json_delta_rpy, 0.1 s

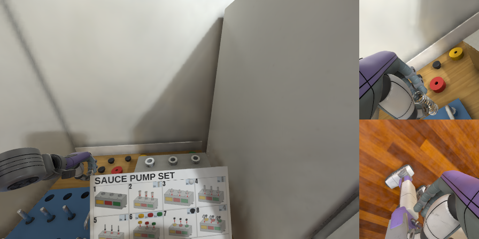R -28 -214 491, 75 43 -51, -60 12 -79, 30, tips 15 25 124, 21 69 125, 4 69 126, -12 70 122. L 415 416 961, 12 3 -99, -95 -28 -13, 13, tips 15 -34 123, 24 -63 125, 6 -61 124, -10 -43 56. Base. Camera 173 18 1354, 88 17 -45, 20 -98 0

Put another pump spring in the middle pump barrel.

{"left": {"position": {"x": 13.7, "y": -18.5, "z": 4.3}, "rotation": {"roll": 0.1, "pitch": -0.5, "yaw": 0.0}, "grip": 0.00}}
